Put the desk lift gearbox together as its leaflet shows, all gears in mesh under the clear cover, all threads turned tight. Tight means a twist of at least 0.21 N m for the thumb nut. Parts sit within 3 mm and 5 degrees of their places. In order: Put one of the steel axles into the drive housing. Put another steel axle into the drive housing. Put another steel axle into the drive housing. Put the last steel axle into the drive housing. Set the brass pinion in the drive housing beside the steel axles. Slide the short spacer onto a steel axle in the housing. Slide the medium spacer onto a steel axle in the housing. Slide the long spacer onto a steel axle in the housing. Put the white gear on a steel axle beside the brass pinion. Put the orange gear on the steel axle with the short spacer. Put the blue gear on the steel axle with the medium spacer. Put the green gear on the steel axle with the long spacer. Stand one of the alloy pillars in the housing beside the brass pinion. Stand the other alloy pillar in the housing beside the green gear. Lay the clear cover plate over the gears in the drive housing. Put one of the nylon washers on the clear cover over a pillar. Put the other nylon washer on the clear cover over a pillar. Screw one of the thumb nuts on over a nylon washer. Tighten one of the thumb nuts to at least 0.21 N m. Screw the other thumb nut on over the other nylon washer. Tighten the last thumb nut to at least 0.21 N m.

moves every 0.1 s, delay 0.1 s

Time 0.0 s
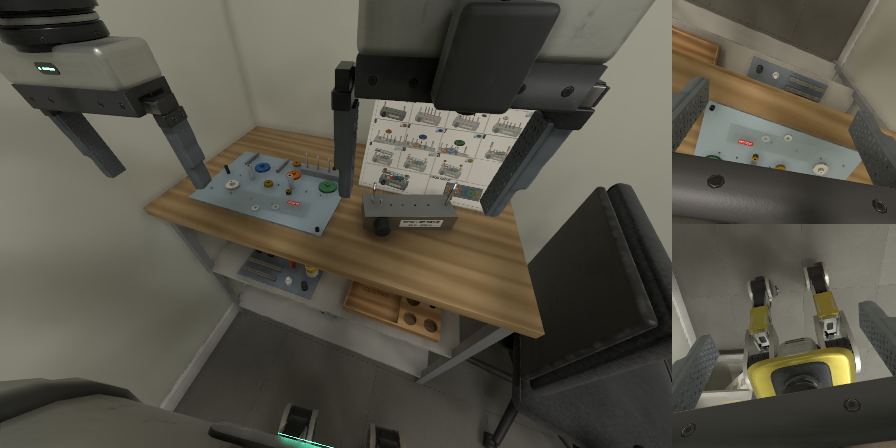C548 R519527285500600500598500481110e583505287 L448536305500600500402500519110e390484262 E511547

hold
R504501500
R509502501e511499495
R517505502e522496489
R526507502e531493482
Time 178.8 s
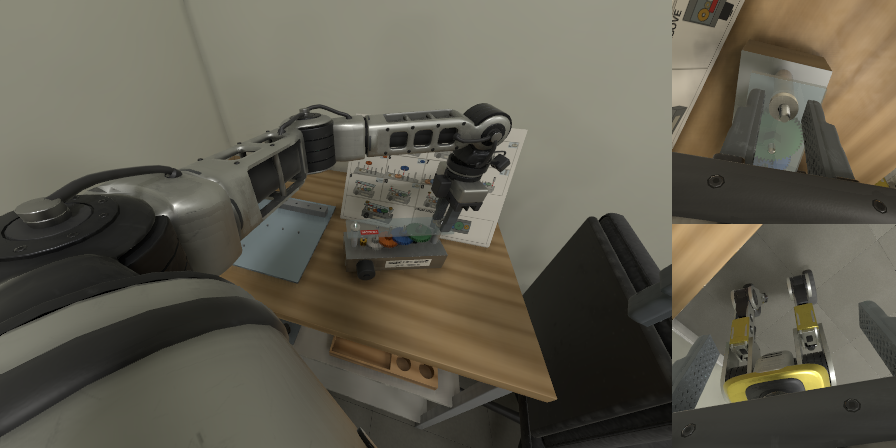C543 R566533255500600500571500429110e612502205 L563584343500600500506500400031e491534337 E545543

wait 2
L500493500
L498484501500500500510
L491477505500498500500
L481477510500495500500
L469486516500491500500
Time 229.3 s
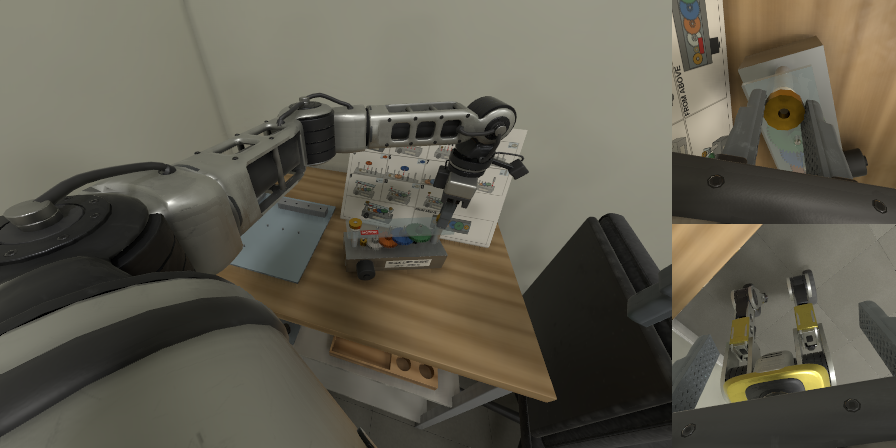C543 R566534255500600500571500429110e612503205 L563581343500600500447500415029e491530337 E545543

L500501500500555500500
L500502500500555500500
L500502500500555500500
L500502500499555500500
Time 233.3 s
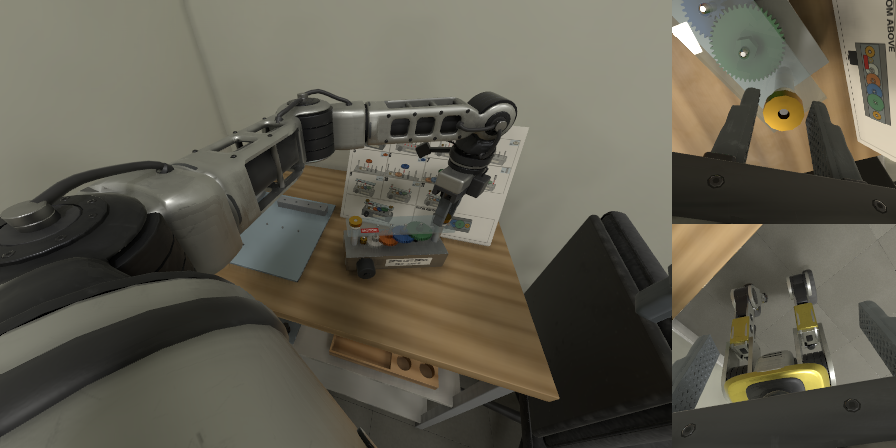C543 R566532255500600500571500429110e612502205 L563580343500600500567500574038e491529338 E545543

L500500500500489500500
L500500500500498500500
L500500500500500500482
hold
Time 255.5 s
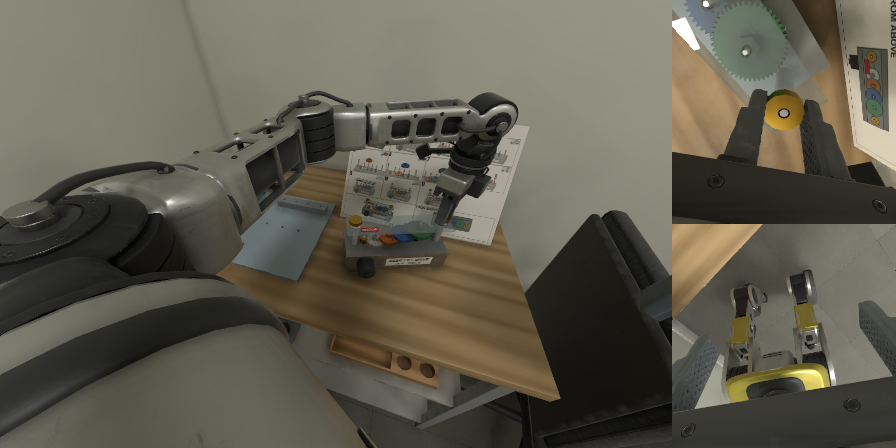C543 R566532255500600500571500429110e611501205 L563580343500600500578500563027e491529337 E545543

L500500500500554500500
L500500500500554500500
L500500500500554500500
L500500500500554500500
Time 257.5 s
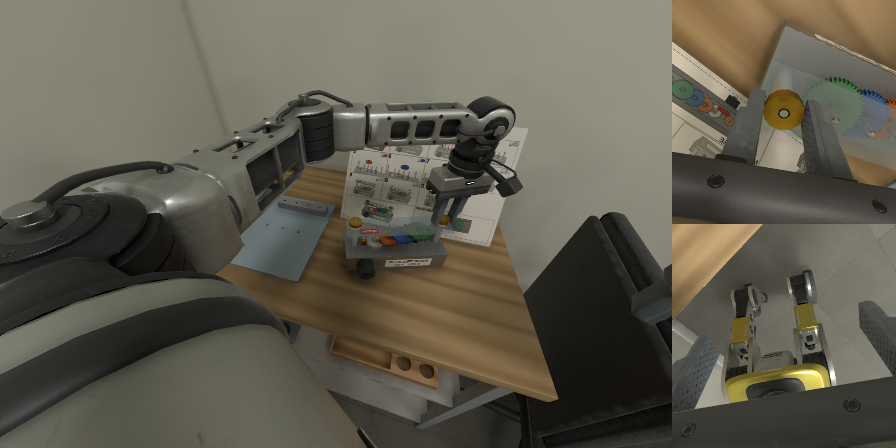C543 R566533255500600500571500429110e612502205 L563582343500600500402500478029e491529338 E545543

L500500500500520500500
L500500500500540500500
L500500500500547500500
L500500500500543500500
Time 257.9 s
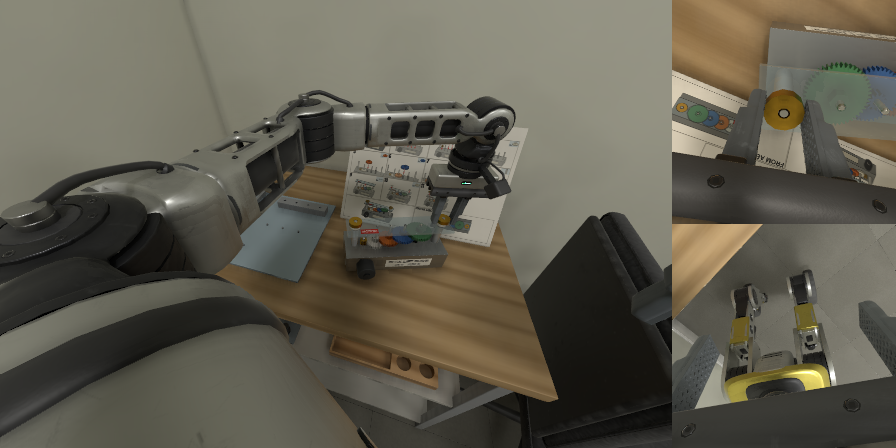C543 R566533255500600500571500429110e612502205 L563582343500600500401500515028e491529338 E545543

L500500500500528500500
hold
L500500500500503500500
hold
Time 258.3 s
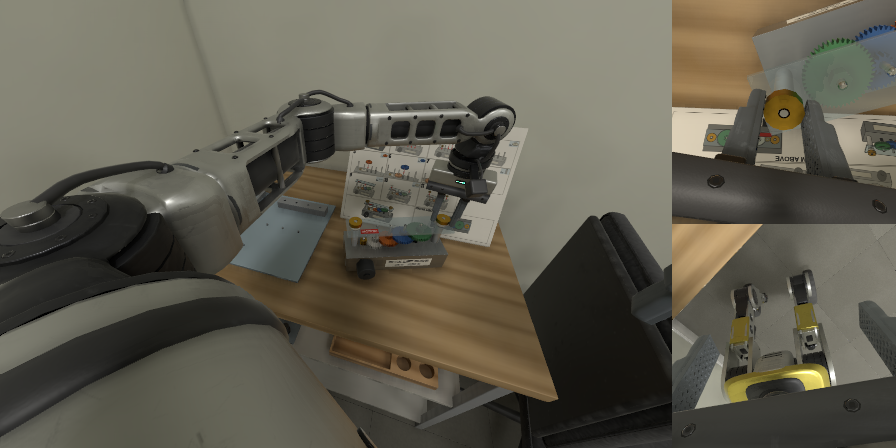C543 R566533255500600500571500429110e612502205 L563582343500600500411500546029e491529338 E545543

hold
L500500500500501500510
L500500500500501500509
hold
L500500500500500500500
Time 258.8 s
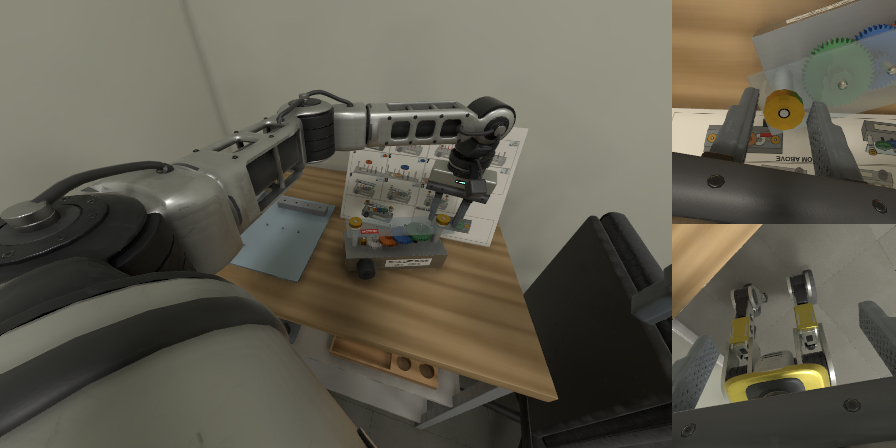C543 R566533255500600500571500429110e612502205 L563582343500600500412500547038e491529338 E545543

hold
hold
L500493500
L499485500500500500540
L498475500500500500540
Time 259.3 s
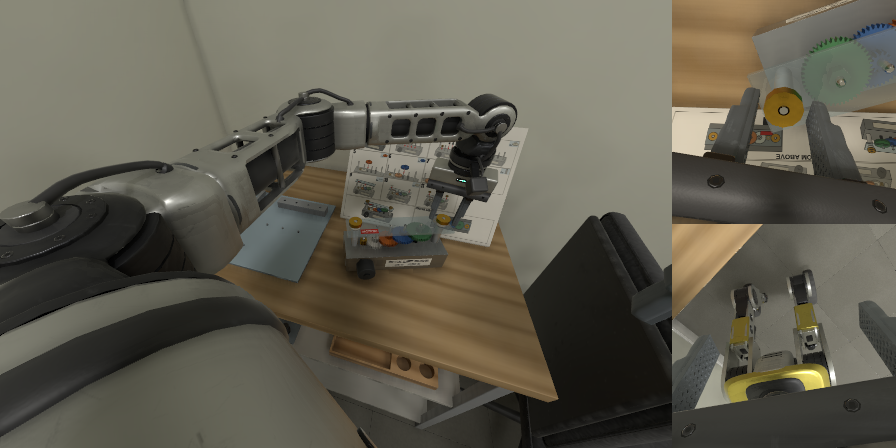C543 R566533255500600500571500429110e612502205 L563580343500600500412500547038e491529337 E545543

L495470499500499500540
L485469497500493500540
L472473494500487500500
L462477492500484500500
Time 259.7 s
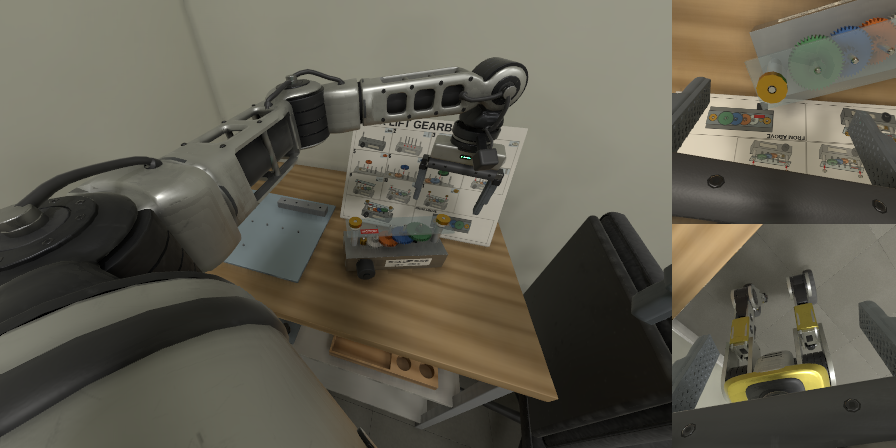C543 R566533255500600500571500429110e612502205 L558567342500600500409500540110e488523338 E545543

L457480492500484500500
L454483491499483501500
L454483491499483501500e457493503
L457484491500484500500e461492500
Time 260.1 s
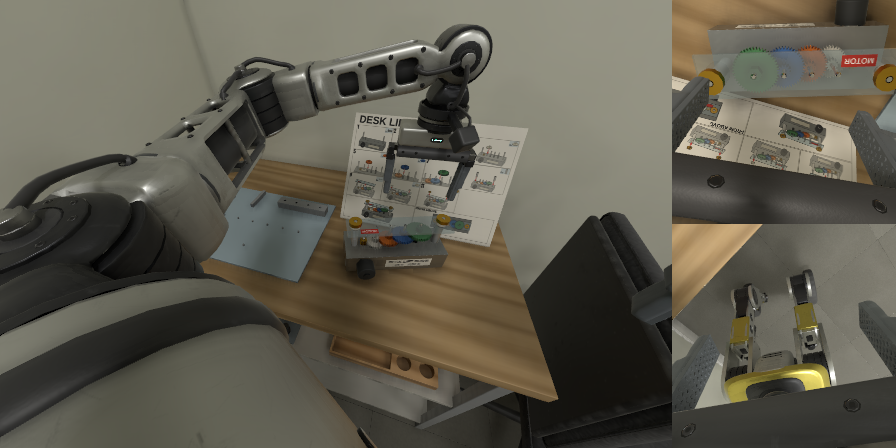C543 R566533255500600500571500429110e612502205 L539559338500600500401500517110e471521342 E545543

L461486492500486501500
L471490494499489501500
L481493496499492500500
L491497498
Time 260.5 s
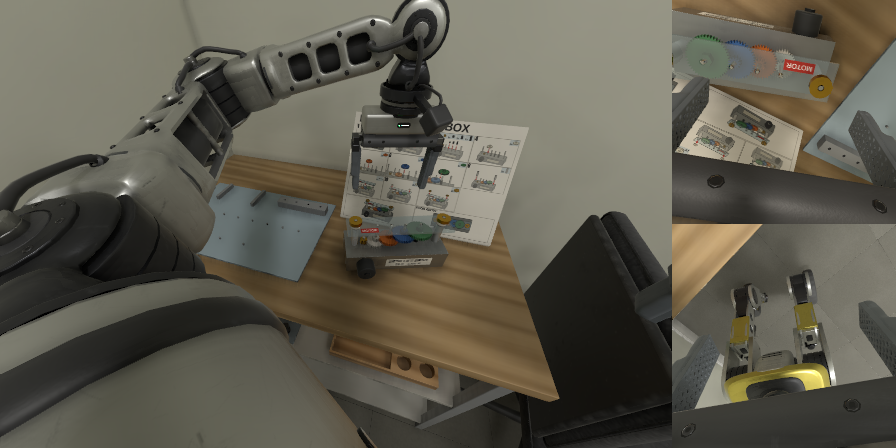C543 R566532255500600500571500429110e612502205 L525553335500600500400500498110e457518341 E545543

L497499499
hold
hold
hold
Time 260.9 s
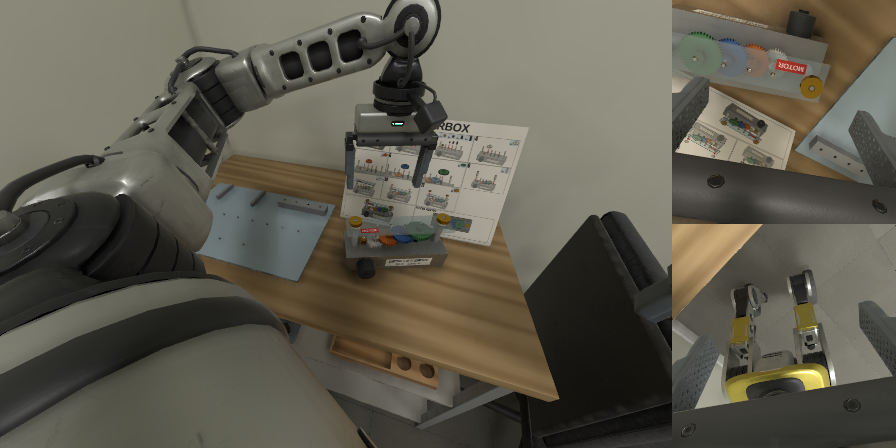C543 R566532255500600500571500429110e612502205 L523552335501600500400501496110e454518341 E545543

hold
hold
hold
hold
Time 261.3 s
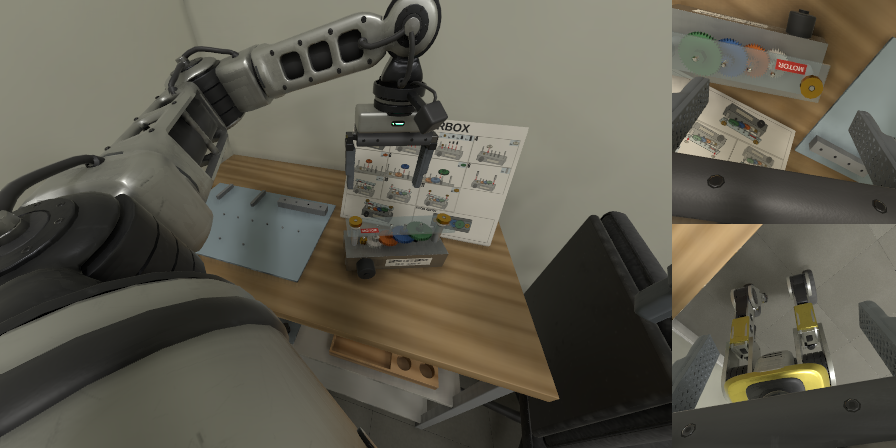C543 R566532255500600500571500429110e612502205 L523552335500600500400500496110e454518341 E545543

hold
hold
hold
hold
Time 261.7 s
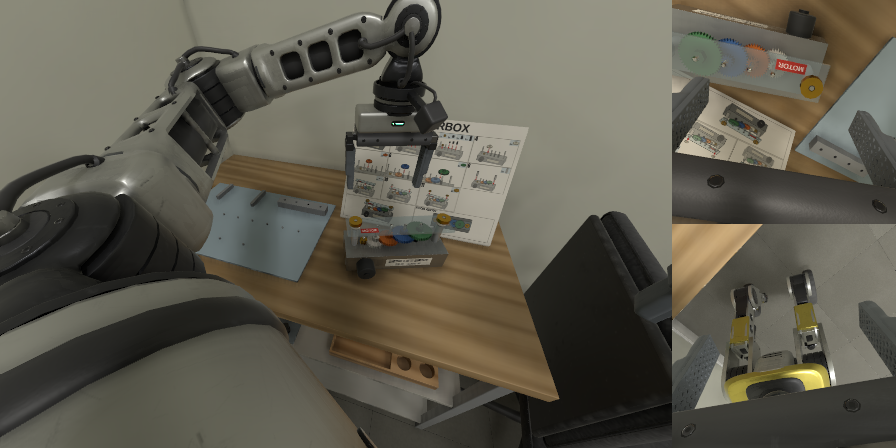C543 R566532255500600500571500429110e612502205 L523552335500600500400500496110e454518341 E545543

done
